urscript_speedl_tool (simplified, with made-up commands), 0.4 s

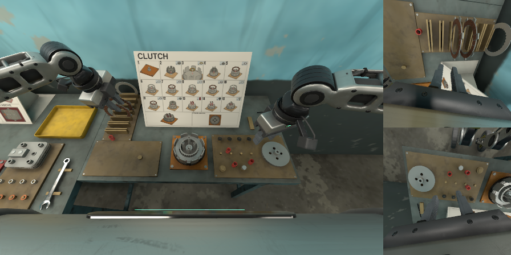R 230 393 212, 0 100 0, -94 0 -33, 42. L -270 391 348, 15 97 18, 18 -20 96, 20. Base. Head 0 57. Camera 526, 0 84 54, 100 0 0

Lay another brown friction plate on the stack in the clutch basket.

right: speedl(in_tool([0.000, 0.000, 0.000, 0.00, 0.00, 0.00]), a=5)
right: rq_move(157)
left: speedl(in_tool([0.090, 0.049, -0.033, 0.39, 0.27, -0.36]), a=5)
left: rq_move(209)
set_base([0.000, 0.000, 0.000])
set_head([0.00, 0.00])
